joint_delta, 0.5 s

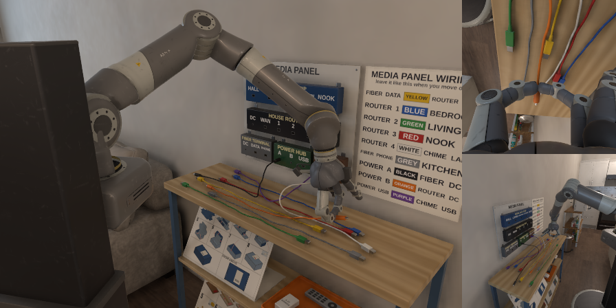R joints 21 62 -49 95 -112 -48 125, 381 -524 73, -4 -18 -98, 91 -41 4, 0, tips 0 -14 158, 30 121 160, 0 8 160, -30 126 156. Torso joints 808. Base. Camera -561 -465 582, 92 23 -33, 23 -97 -3

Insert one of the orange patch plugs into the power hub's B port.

R440429495526457478424500t500507496i500505495m500488493r500500500 B500500500
